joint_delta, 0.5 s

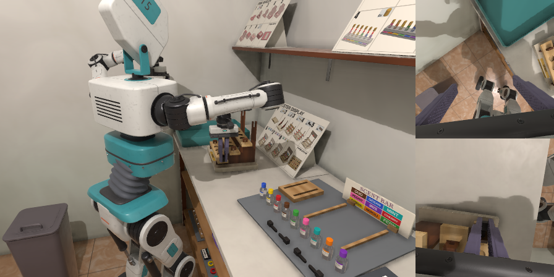R joints 101 42 -114 118 -90 72 25, 387 -166 872, 0 0 -100, -75 66 0, 13. L joints 129 60 -97 116 -61 105 -91, 351 266 1116, 0 0 -100, 50 -86 0, 128. Torso joints 360. Base. Camera -506 -838 1407, 71 61 -36, 65 -76 -1

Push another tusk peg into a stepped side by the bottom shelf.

R495478507478506501500487 B500500500
